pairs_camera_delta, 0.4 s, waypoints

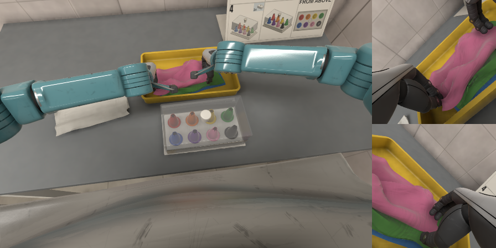R 77 -179 650, -1 38 93, -12 -92 37, 38, tips 15 20 124, 21 74 125, 4 74 125. L -113 -129 629, -1 36 93, 11 93 -35, 0, tips 13 -43 124, 21 -49 125, 4 -44 124. Base. Head -9 66. Camera 546, 0 -41 -91

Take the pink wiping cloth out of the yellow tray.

R: position x=+0 y=+0 z=+0 grip=+1 thumb thumb_x=+0 thumb_y=+0 thumb_z=+0 index index_x=+0 index_y=+0 index_z=+0 middle middle_x=+0 middle_y=+0 middle_z=+0 | L: position x=+0 y=-8 z=-15 grip=+1 thumb thumb_x=+6 thumb_y=-29 thumb_z=-15 index index_x=-3 index_y=+21 index_z=-10 middle middle_x=+1 middle_y=+8 middle_z=-5 | base forward=+0 left=+0 turn_left=+0.0 | head pan=-0.1 tilt=+0.0
